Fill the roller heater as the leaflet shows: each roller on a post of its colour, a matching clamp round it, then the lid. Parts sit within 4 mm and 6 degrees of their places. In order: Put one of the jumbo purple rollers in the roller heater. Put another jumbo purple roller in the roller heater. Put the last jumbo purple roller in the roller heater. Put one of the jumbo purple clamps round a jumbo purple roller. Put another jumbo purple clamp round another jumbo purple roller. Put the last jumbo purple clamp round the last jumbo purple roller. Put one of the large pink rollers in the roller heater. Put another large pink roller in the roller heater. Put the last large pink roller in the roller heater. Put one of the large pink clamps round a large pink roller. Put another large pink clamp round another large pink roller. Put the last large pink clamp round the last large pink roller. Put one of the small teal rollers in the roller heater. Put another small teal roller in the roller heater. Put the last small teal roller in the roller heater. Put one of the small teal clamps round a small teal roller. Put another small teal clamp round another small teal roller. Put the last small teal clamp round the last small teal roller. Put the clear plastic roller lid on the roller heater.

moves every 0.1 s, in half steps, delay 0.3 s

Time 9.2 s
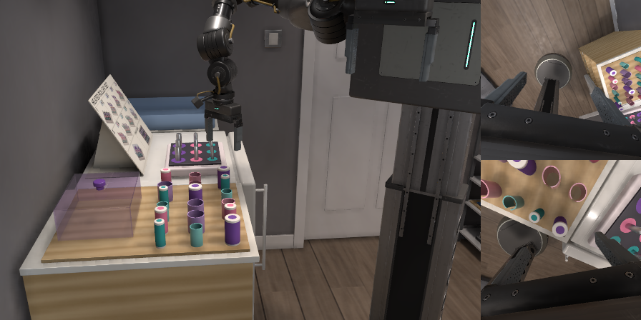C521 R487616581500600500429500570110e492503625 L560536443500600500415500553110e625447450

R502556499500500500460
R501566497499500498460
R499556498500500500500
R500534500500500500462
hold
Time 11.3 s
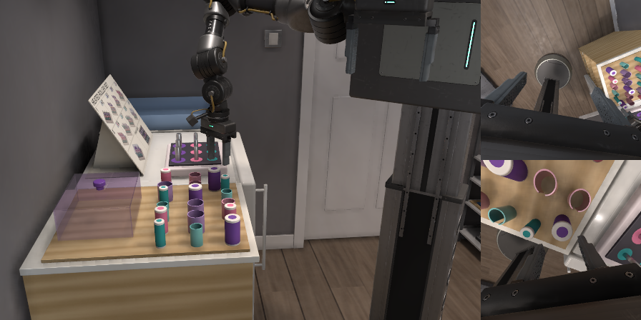C521 R482629579500600500433500574057e485512619 L560536443500600500415500553110e625447450

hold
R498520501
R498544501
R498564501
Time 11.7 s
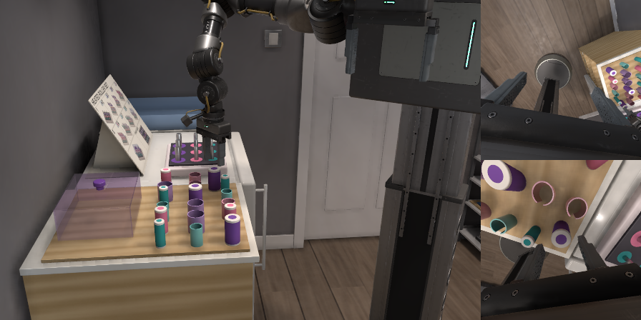C521 R480629578500600500435500576057e484512619 L560536443500600500415500553110e625447450

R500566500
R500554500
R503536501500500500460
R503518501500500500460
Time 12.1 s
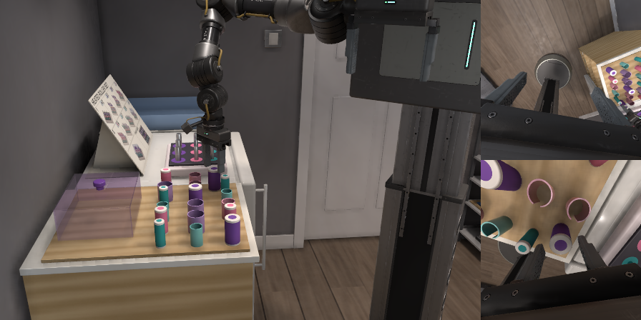C521 R480638578500600500435500576057e480518614 L560536443500600500415500553110e625447450

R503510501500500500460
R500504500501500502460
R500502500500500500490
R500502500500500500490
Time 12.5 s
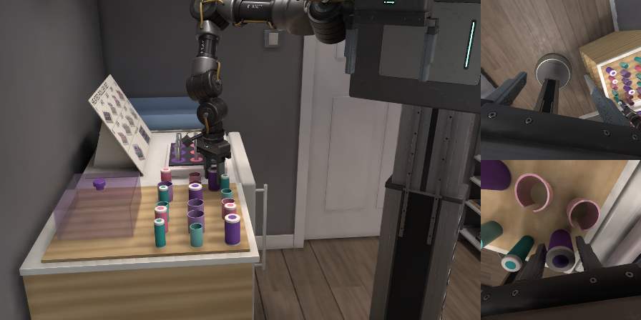C521 R480644578500600500434500576038e479521612 L560536443500600500415500553110e625447450

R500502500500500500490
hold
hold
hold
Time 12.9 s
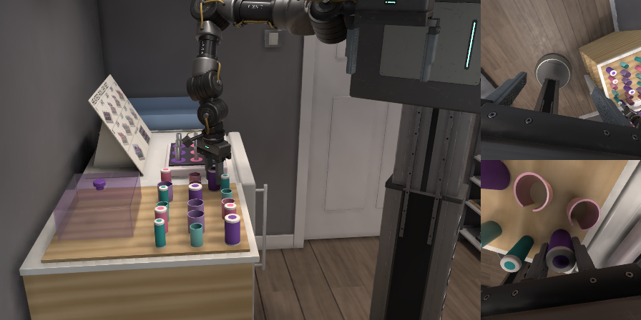C521 R480644578500600500434500576037e478521612 L560536443500600500415500553110e625447450

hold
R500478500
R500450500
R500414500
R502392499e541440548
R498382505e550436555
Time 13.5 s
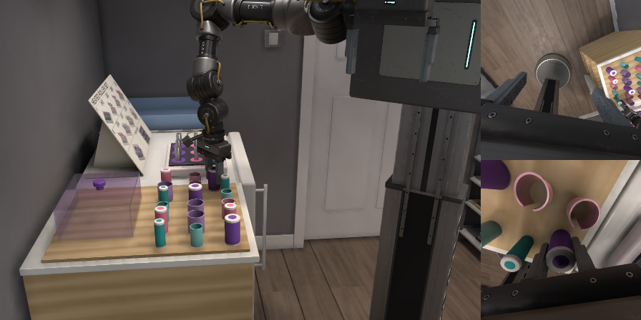C521 R480642578500600500434500576037e480519614 L560536443500600500415500553110e625447450

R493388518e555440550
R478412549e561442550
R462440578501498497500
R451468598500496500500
